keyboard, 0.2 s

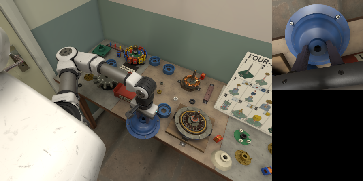R 31 648 359, 0 100 0, -84 0 54, 40. Base. Camera 1499, 0 77 63, 100 1 0

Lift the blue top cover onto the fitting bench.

> f2 x10
